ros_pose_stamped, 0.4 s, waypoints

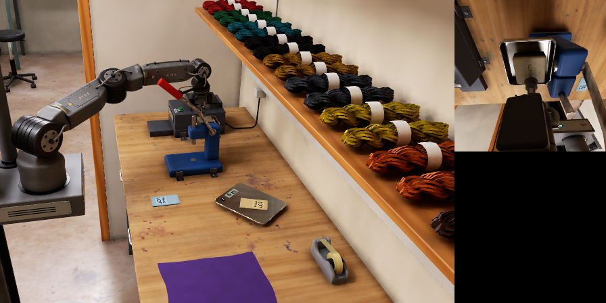R 666 288 201, 8 -1 -100, 20 -98 3, 40. Base. Camera 249 -1401 988, 26 84 -48, 96 -27 5
pose: {position: {x: 0.6660, y: 0.2877, z: 0.2010}, orientation: {x: 0.994, y: 0.102, z: 0.041, w: 0.009}}
gripper: {position: 0.0400}
base: {forward: 0.0000, left: 0.0000, turn_left: 0.000}

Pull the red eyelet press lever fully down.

pose: {position: {x: 0.6462, y: 0.2798, z: 0.2746}, orientation: {x: 0.965, y: 0.035, z: 0.243, w: -0.089}}
base: {forward: -0.0001, left: 0.0000, turn_left: 0.000}
